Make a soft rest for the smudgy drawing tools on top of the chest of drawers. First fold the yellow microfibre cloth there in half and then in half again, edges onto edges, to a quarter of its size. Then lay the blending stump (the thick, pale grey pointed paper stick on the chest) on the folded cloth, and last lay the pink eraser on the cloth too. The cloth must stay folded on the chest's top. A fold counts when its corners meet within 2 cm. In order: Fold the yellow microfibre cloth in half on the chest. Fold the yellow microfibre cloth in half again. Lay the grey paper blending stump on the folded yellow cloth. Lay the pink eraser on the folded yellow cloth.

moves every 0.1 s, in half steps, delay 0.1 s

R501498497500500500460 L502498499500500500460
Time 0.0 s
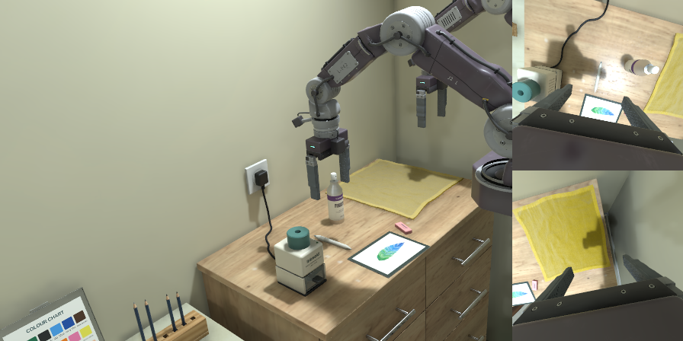C523 R626642643500600500573500568110e657545595 L532650556500600500573500568110e574548521

R503504497500494500460 L512502503500506500460
R508512494500482500460 L526508510500516500460
R513518494500472500460 L538514516500526500460
R515522494500466500470 L546516521500534500470
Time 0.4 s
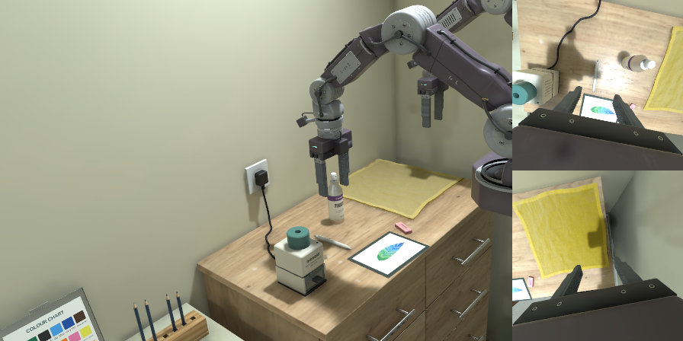C523 R627645642500600500565500576066e657546595 L536652558500600500580500560056e576547523

R516524491500464500500 L552516523500536500500
R515524489500462500500 L551516521500536500500
R515522489500462500500 L548518520502536499500
R513522490500462500500 L546518521502536499500
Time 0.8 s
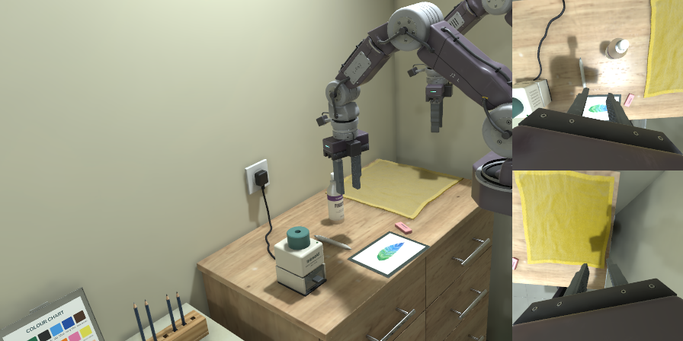C523 R629649641500600500545500589040e657546595 L545655562500600499592500539040e579547526

R514522492501462502500 L546516521500536500500
R514522492501462502500 L546516521500536500500
R514522492500462500500 L548516520502536499500
R514522492502462499500 L546516521502534499500
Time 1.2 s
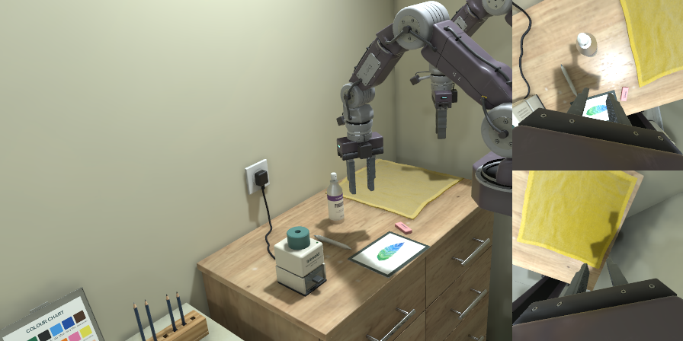C523 R632655639500600500514500599040e658547597 L556660568500600500600500510040e584547530

R513522490502464499500 L546516519500534500500
R511520491500464500500 L546516519500536500500
R512522493500462500500 L546516519502536499500
R514522492500462500500 L546516519501536497500
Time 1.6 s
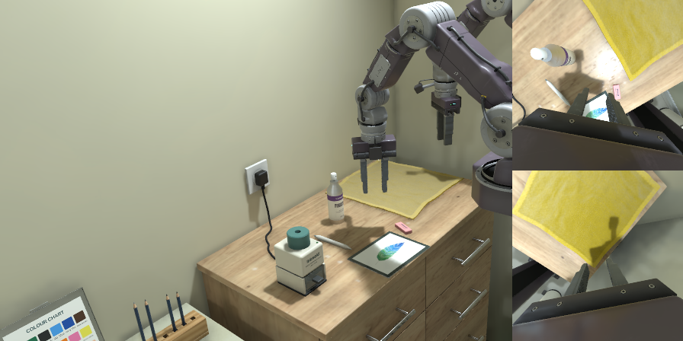C523 R635660638500600500487500599040e658548598 L566663572499600500599501484040e588549535

R513522490500462500500 L546516521499536498500
R513522490500462500500 L546516521500536500500
R513522490500464500500 L546518521502534499500
R514522492502464499500 L548518520502534499500
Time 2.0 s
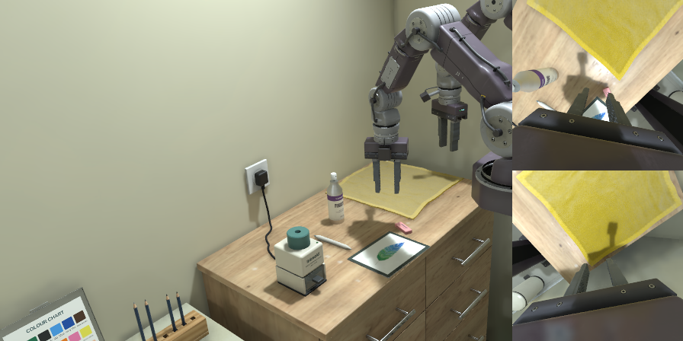C523 R638666636500600500460500592040e658549599 L576667577500600500591500458040e593551539

R513522490502462499500 L548516520500536500500
R513524490500462500500 L549518522500536500500
R514530492500466500500 L546524521502534499500
R512536493500468500500 L541532519502530499500
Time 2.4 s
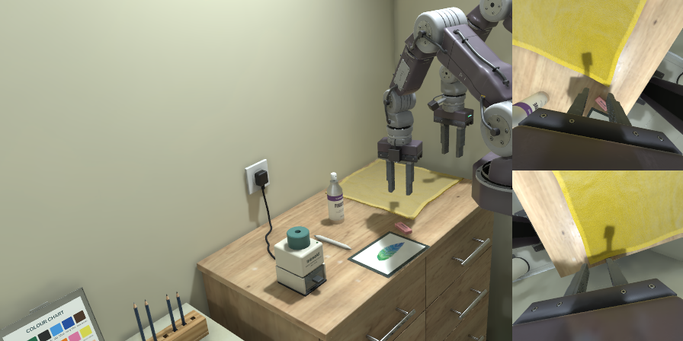C523 R641671635500600500437500577040e658552601 L586672582500600500577500436040e599554544

R508542492500478500500 L529540511500520500500
R502546495 L512544503
R501534497 L501534497
R499514498
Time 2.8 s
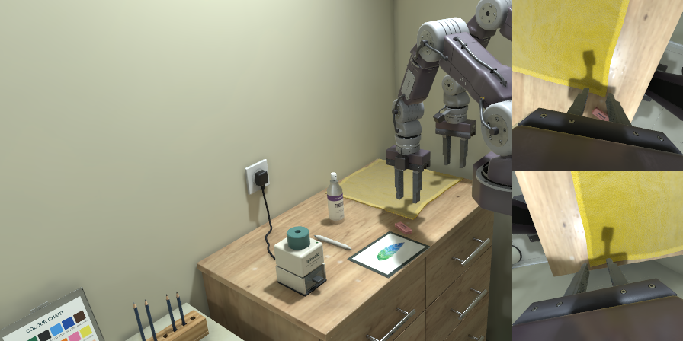C523 R642681634500600500429500571040e657558605 L590681584499600499571500429040e600561548

L499500498502500499500
hold
hold
R501498497
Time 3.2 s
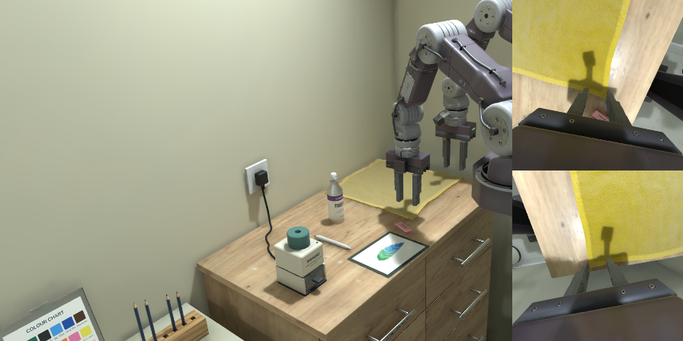C523 R642681634500600500429500571040e657558605 L590681584500600500571500429040e600561548

hold
L500498496
hold
hold
R500502496 L499502498
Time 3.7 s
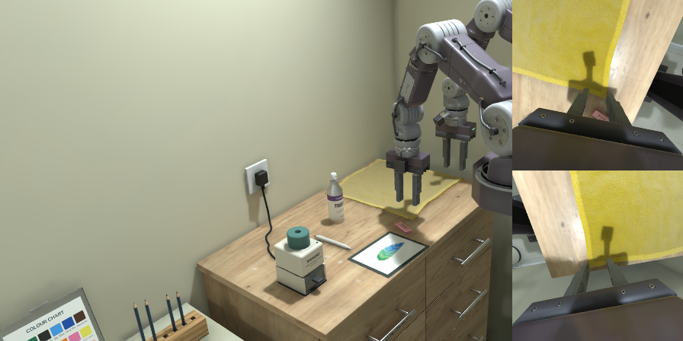C523 R642681634500600500429500571040e657558605 L590681584500600500571500429040e600561548

R498524496 L499524498
R497546497 L500548496
R497548499 L501550497
R499536498 L499538498
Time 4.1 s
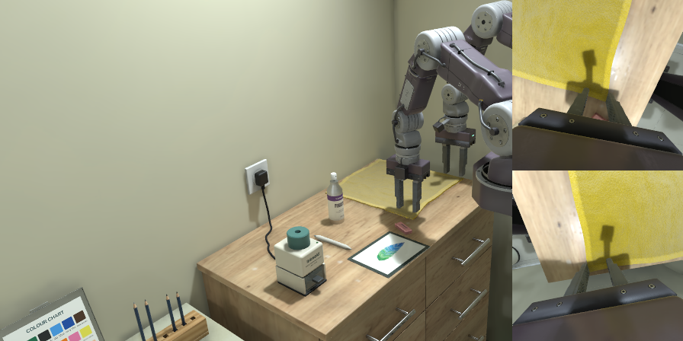C523 R641689634500600499429501571040e655564608 L590689584500600500571500430040e599567551

R501518497 L501518497
R500504496
L500500496
R501500497500498500500
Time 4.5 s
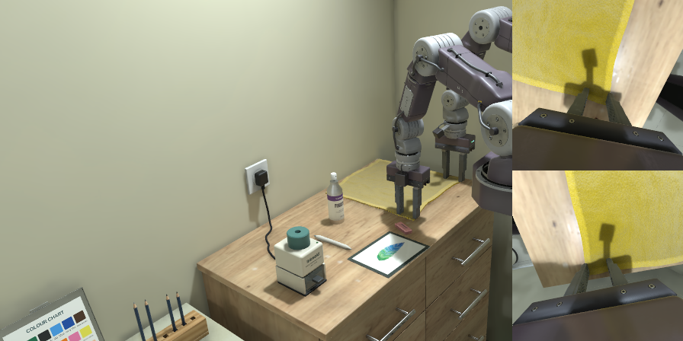C523 R641691634500600500429500571040e655566608 L590691584500600500571500429040e599569551

hold
R499500498
hold
L499502498
R499502498
hold
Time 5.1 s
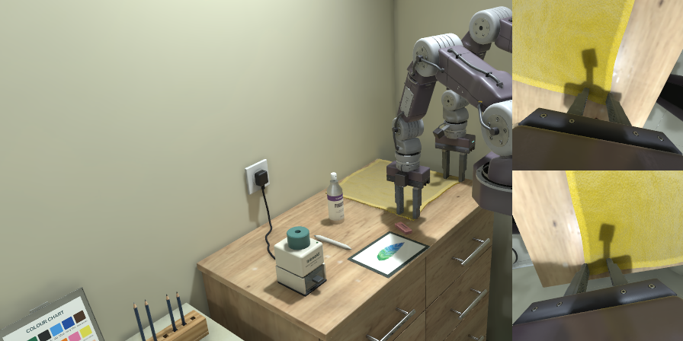C523 R641691634500600500429500570040e655566608 L590691584500600500571500429040e599569551

L499504498
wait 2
R501502497500500500493 L499502498500500500493
hold
L499504498
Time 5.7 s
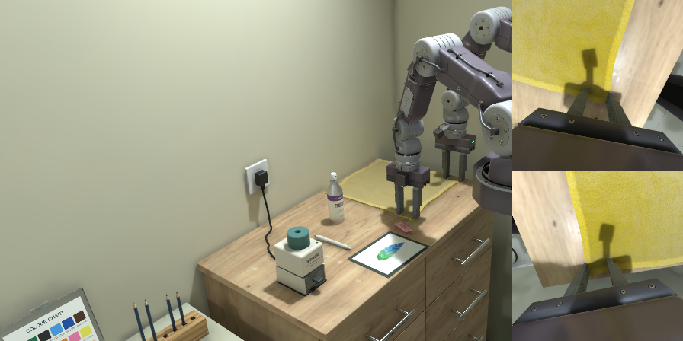C523 R641691634500600500429500570039e655566608 L590691584500600500571500429033e599569551

L501504497500500500493
R501502497500500500493
L500502496500500500493
R501502497500500500493
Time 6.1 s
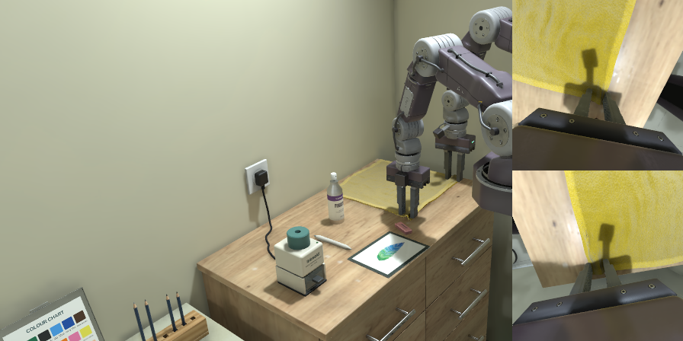C523 R641691634500600500429500570027e655566608 L590691584500600500571501429020e599569551

L500504496499500498493
R501502497500500500493
L500504496500500500495
R501504497499500498495
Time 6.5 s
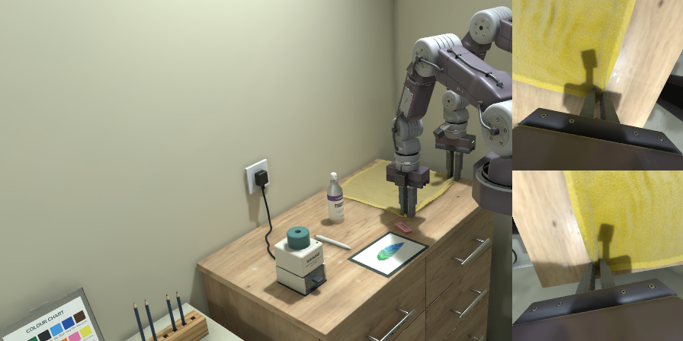C523 R641691634499600500429499570013e655566608 L590691584500600501571500429009e599569551

L500504496498500501497
R499502498500500500497
L500504496500500500497
R501502497500500500497
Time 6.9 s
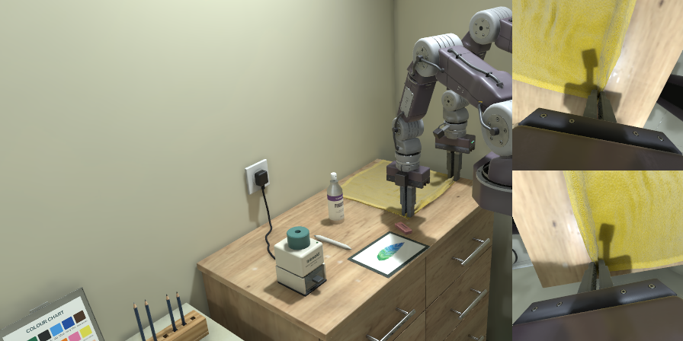C523 R641691634500600500429500571009e655566608 L590691584500600501571501429005e599569551

R501502497500500500504
L500502496497500499500
hold
L500504496500500500504
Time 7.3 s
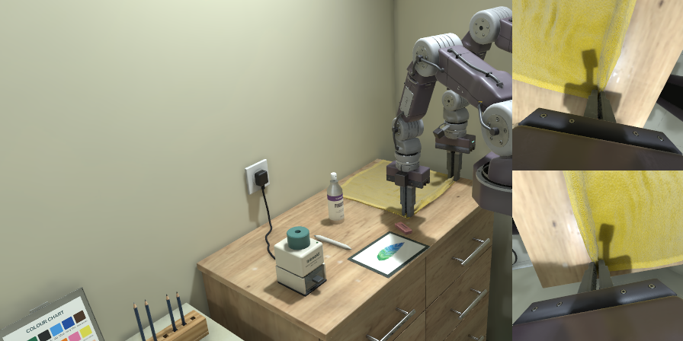C523 R641691634499600500429499571009e655566608 L590691584500600500571500430005e599569551

L500504496500500500500
hold
hold
hold
R502474495 L504474494
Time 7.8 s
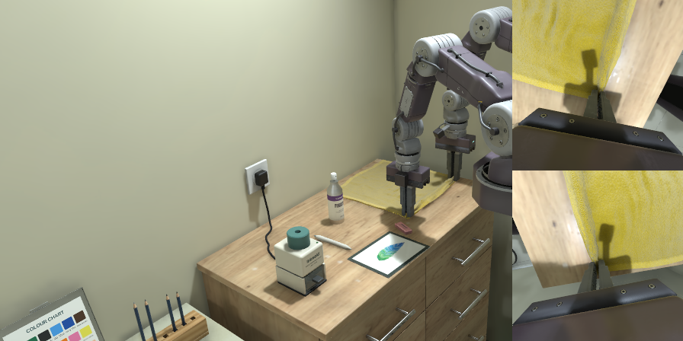C523 R641691634499600500429499571009e655566608 L590691584500600500571500430005e599569551

R507444490 L507442490
R513422485 L511422486
R519414479 L517416479
R522412475 L522414475
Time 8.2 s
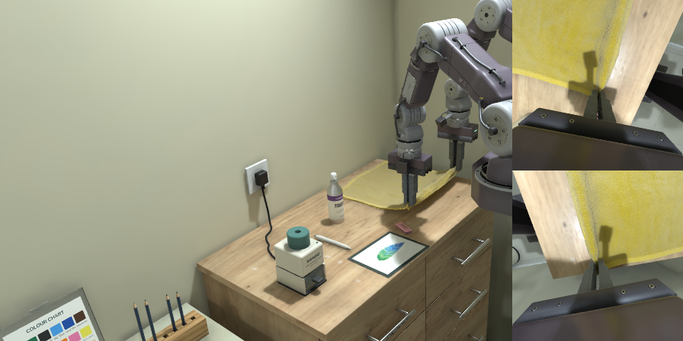C523 R643679632499600500429499571009e657557605 L591679582500600500571500430005e600560548

R524416474 L523416472
R524420476 L524422474
R523426477 L522428475
R519440479 L519440479
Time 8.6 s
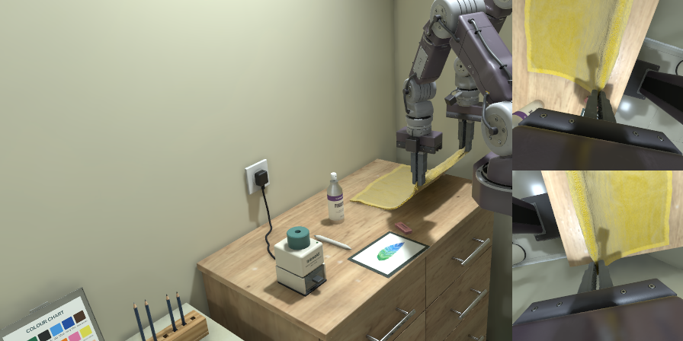C523 R648660627499600501429499571008e665540593 L597660577500600501571501430005e606543536

R514454483 L512456484
R507474490 L507476490
hold
R500500500
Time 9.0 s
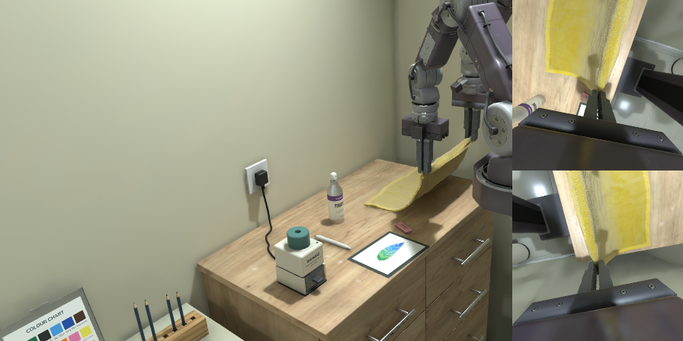C523 R650654625500600500429500571008e667536589 L599654575500600500571500430005e607539532

hold
hold
R491522508 L491524508
R479548522 L480550520
